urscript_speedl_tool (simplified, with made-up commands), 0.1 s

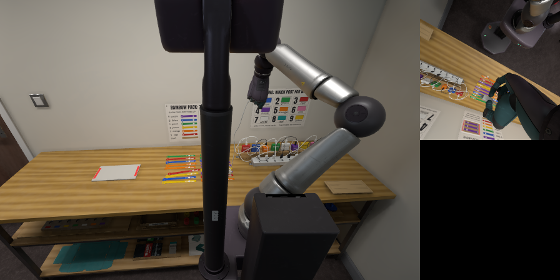R 206 286 802, 4 62 79, -11 79 -61, 2, tips 18 34 106, 19 58 108, 7 46 62, -10 43 55, -22 42 51. Base. Camera 823, 0 52 85, 100 0 0

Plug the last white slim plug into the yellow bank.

speedl(in_tool([0.114, -0.033, 0.009, 0.55, 0.36, 0.56]), a=5)
rq_move(255)
set_thumb([0.000, 0.000, 0.000])
set_index([0.000, 0.000, 0.000])
set_middle([0.000, 0.000, 0.000])
set_ring([0.000, 0.000, 0.000])
set_little([0.000, 0.000, 0.000])
set_base([0.000, 0.000, 0.00])
